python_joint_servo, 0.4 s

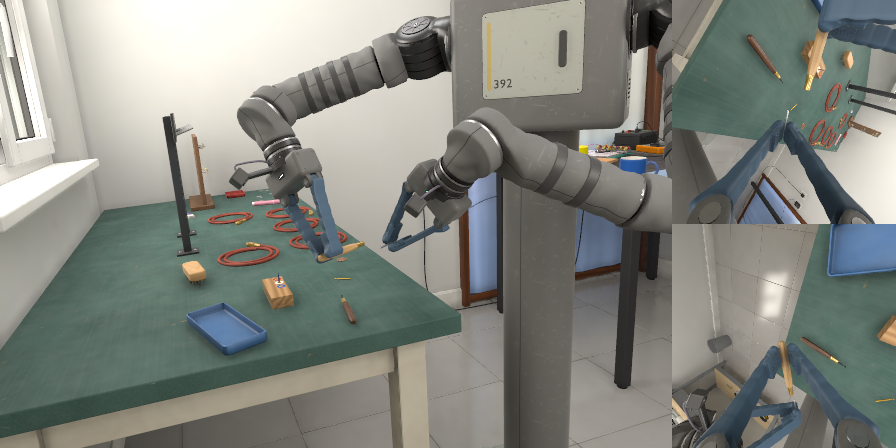R joints 55 62 -64 109 112 -77 -104, 504 -224 130, 13 48 -87, -23 -84 -50, 10. L joints 35 9 -55 104 94 -94 -96, 368 -173 113, -20 -69 -70, -14 -68 72, 1. Camera 1142 213 367, -81 -53 -24, -53 85 -8
right.servo_j([0.961, 1.080, -1.113, 1.903, 1.952, -1.337, -1.810])
right.gripper.move(0.010)
left.servo_j([0.615, 0.155, -0.952, 1.823, 1.641, -1.649, -1.677])
left.gripper.move(0.001)

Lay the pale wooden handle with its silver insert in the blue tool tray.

right.servo_j([0.961, 1.081, -1.113, 1.903, 1.953, -1.337, -1.811])
right.gripper.move(0.000)
left.servo_j([0.680, 0.112, -0.936, 1.722, 1.742, -1.674, -1.748])
left.gripper.move(0.000)
